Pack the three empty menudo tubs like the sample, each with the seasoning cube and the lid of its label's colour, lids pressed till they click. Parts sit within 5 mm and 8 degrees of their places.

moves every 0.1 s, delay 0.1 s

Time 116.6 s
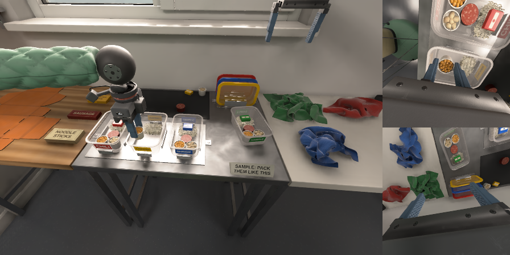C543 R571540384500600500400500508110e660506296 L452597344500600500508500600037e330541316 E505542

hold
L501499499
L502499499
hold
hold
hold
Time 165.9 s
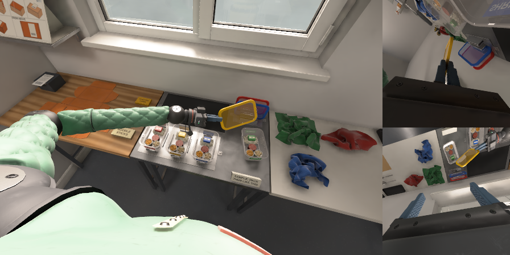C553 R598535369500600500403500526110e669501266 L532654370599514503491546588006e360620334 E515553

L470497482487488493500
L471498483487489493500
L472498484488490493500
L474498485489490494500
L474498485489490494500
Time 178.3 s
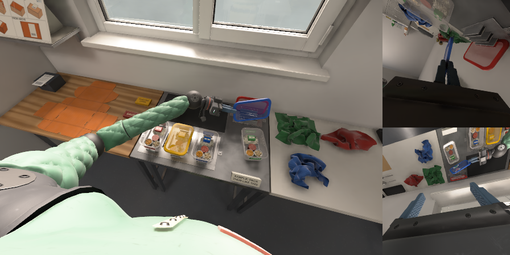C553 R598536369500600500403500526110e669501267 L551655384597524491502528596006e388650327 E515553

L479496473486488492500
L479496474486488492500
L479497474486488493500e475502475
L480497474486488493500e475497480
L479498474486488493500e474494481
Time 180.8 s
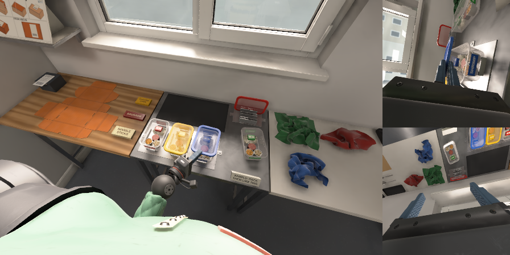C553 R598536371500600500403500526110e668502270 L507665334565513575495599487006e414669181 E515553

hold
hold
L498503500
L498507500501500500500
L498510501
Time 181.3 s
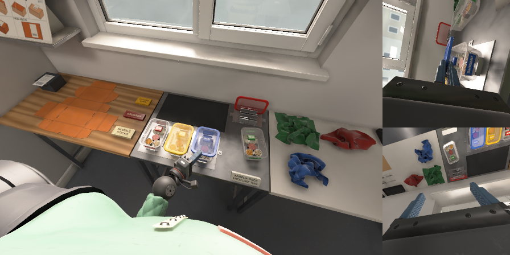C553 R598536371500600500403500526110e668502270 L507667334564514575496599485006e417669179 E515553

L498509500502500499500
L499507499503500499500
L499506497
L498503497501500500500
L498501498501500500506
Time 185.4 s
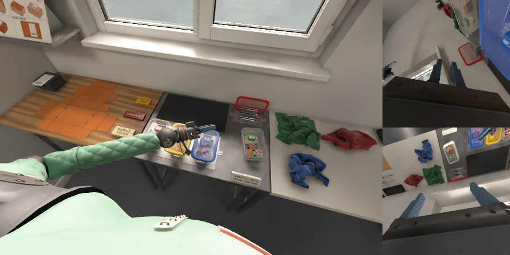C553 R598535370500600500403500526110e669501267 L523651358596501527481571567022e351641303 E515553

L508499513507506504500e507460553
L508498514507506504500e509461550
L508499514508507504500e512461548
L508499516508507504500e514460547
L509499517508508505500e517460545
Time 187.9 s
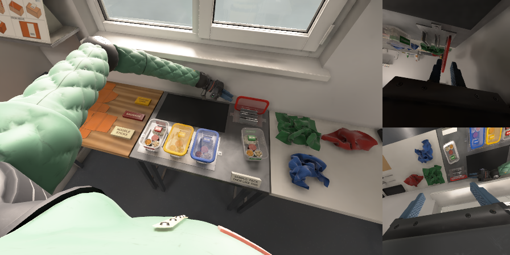C554 R597535368500600500403500526110e669501265 L557669422587542476527498596022e417577377 E515553

hold
L507503497499499500500
L515506495498499501500
L519508493
L515506495499500500500
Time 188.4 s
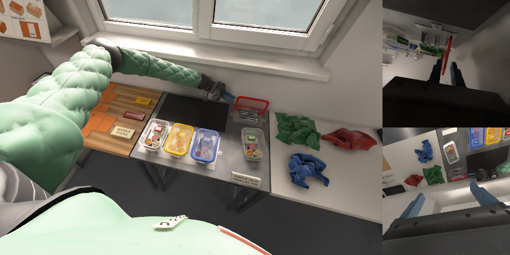C553 R598535369500600500403500526110e669501266 L561671421587542477526499597022e420579377 E515553

L509504496
hold
hold
L498498499500500500494
hold
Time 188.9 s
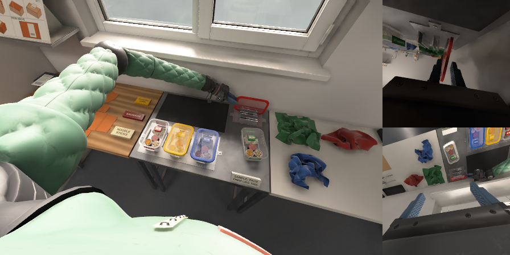C553 R597535368500600500403500526110e669501266 L565673420587542476526500597022e424581377 E515553

hold
L499499499501500500494
hold
L499498499500500500497
hold
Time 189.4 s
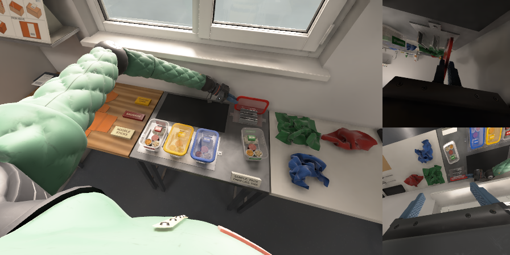C553 R597535369500600500403500526110e669501266 L565673420587543476526500597010e424581377 E515553

L498498499500500500497
hold
hold
hold
hold
L499490499
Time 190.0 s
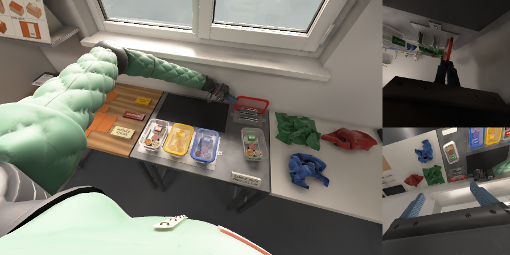C553 R597535368500600500403500526110e669501266 L565673420587543476526500597006e424581378 E515553

L499482499
L499473499
L498470498
L496471490498498499500e496486502
L494477479495496498500
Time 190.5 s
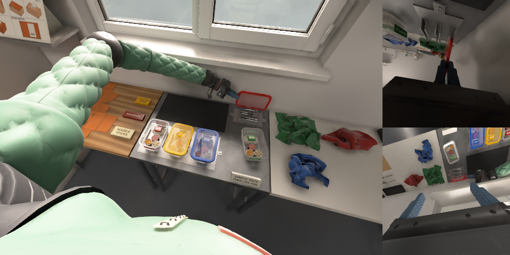C553 R597535368500600500403500526110e669501265 L565663419587543477526500597006e421574378 E515553

L488482465492493496500
L481484457489491494500
L468489458487489493500
L460493465486489493500
L454495473485488493500
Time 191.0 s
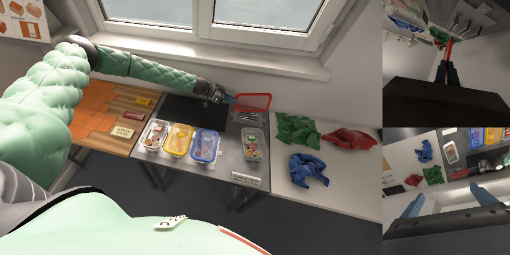C553 R597535369500600500403500526110e669501266 L555655401594532484511516598006e401575374 E515553

L453496475485488492500
L453497477486488492500
L452497477486488492500
L453496477486489493500
L453497476486489493500
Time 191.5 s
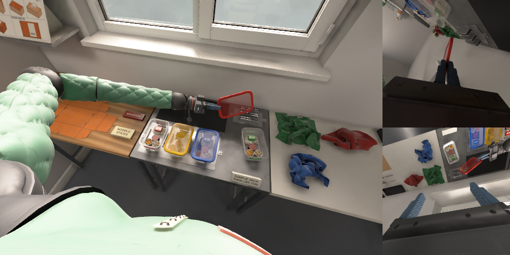C553 R598535369500600500403500526110e669501266 L530654388599517500493541591006e369591356 E515553

L453497477486488492500
L451498477486488492500e458517453
L455497478487489493500e464506460
L456498479486489493500e466506458
L458499479487489493500e469507457
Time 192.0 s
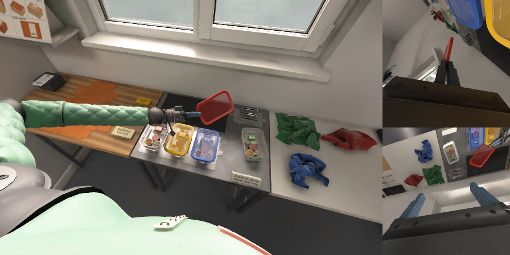C553 R598535369500600500403500526110e670501267 L506653377598507517482564575006e344600331 E515553

L458498479488489493500e471502458
L455498478487488493500e471494459
L454498478486488493500e473488462
L453498477486488493500
L453498477486488493500
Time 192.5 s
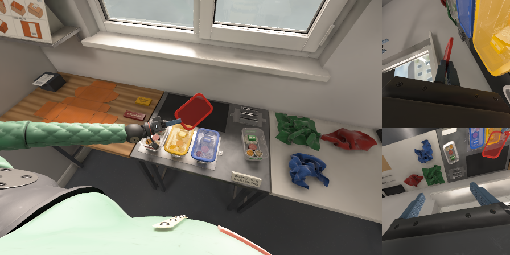C553 R598535370500600500403500526110e670501267 L482652367593502537477583551006e326598307 E515553

L453498477486488493500
L452499477486488493500
L454499478487488493500
L455500478487488493500
L462505481486489493500
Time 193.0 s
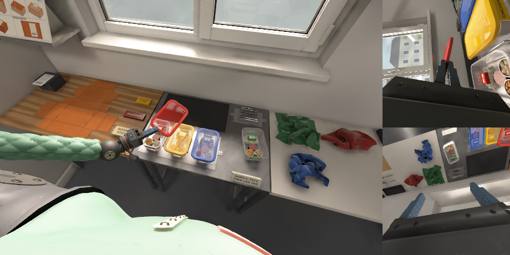C553 R598535370500600500403500526110e670502268 L457652356583503556480595524006e314580292 E515553

L469511486486488493500
L480516491486488493500
L486520494486488493500
L491522496487489493500
L495521498489490495500
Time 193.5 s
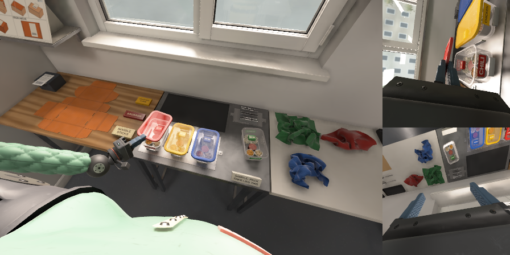C553 R598535370500600500403500526110e670502268 L443660350570510571491599495006e312573288 E515553

L498515499492493497500
L500506499
hold
hold
hold
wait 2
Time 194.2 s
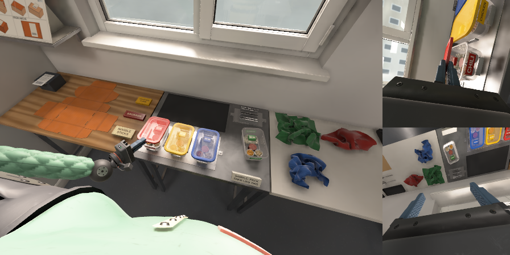C553 R598535370500600500403500526110e670502268 L442666350564514575496599485006e312577288 E515553

L502498499
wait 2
L501499499
L501503499
L501508499501500499500
L501510499502499499500
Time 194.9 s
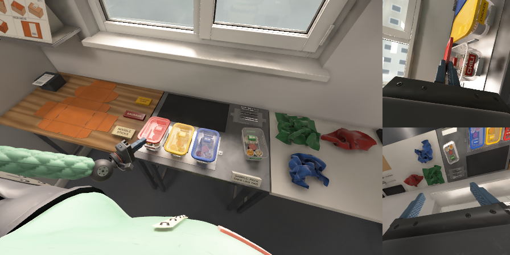C553 R598535370500600500403500526110e670502268 L443666350565514575496599485006e313578288 E515553

L501510499
L501507497502500500500
L500505496503500499500
L500503497
L500501498501500500506
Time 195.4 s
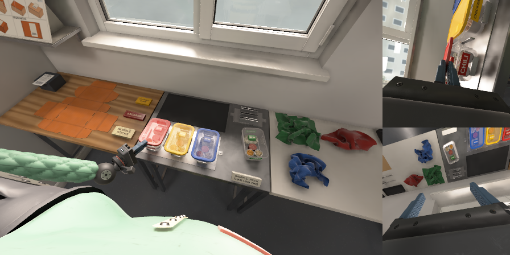C553 R598535370500600500403500526110e670502268 L443671350564510576497599489006e314584288 E515553

hold
hold
L501498499
L501498498
L500498495
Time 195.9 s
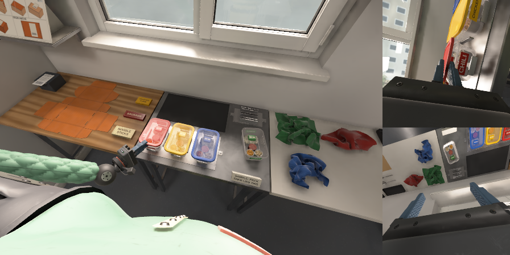C553 R598535370500600500403500526110e670502268 L443672350564509576498599490012e314585288 E515553

L498498491
L498497490
L498497489
L498497490
L498498490
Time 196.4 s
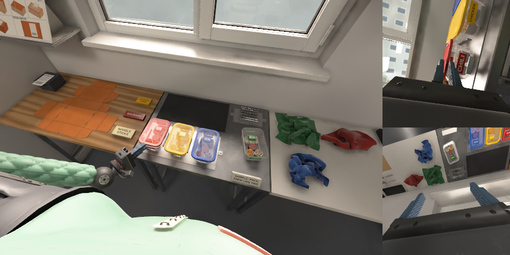C553 R598535370500600500403500526110e670502268 L442671346564509576498599490012e314583288 E515553

hold
hold
hold
R494509497500500500460 L497487497
R487519495500500500460 L490475495500501500500
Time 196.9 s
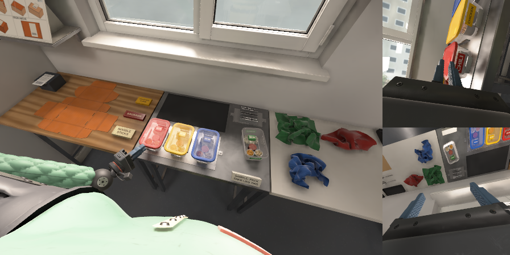C553 R598536370500600500403500526110e670502268 L441671344564509576498599490012e313583287 E515553

R479531493500500500460 L477468498500503500500
R475537492501500500460e497509514 L465469503500504500540
R471543491500500500460e496509516 L456473508500506500540
R470543491500500501468e495510518 L452478510500507500540
R470544491e494511520 L451482511500508500540
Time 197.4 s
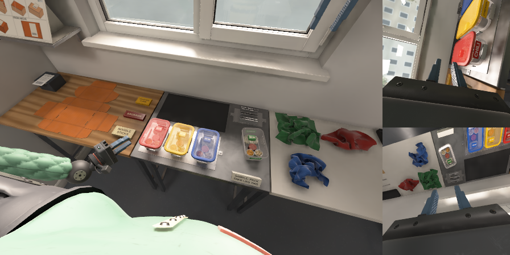C553 R585555367501600500403501526031e670505272 L425657346569510571497599489037e309557285 E515553

R471543491e493512521 L454484511500507500522e499460492
R471543491e492512523 L464487508501505500500
R471543491e490513525 L475489505501504500500
R471543491e488513527 L487494502
R470544491e487515529 L496497500
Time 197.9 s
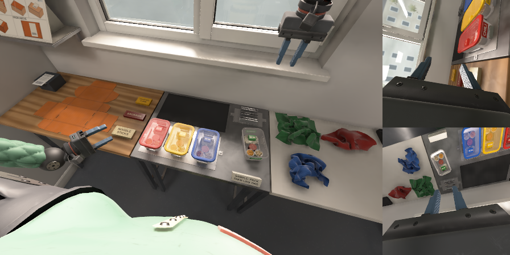C553 R569578363500600500403500526030e667511282 L405650351577510564496599490070e310536281 E515553

R471544491e486515529
R471543492e484515530
R471542492e482516531
R470543491
R470544490
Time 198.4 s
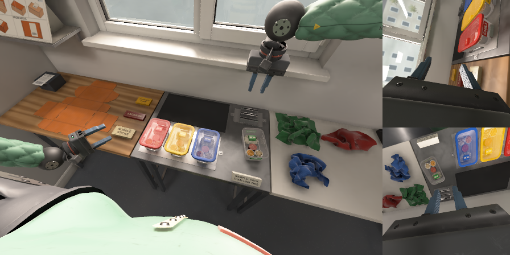C553 R553603359500600500403500526030e660518295 L405650351577510564496599490070e310535281 E515553

R471542491
R471542491e476520532
R469544491e474522533
R469544492501500500500e472524533
R471543492e471525531
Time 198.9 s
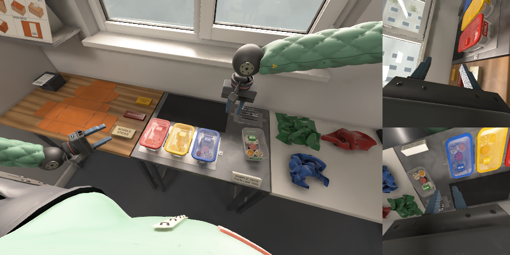C553 R537626355500600500403500526030e650528311 L405650350576510564496599490070e310535281 E515553

R470543491
R470543491
R471543491
R474542492
R480540494e474530519
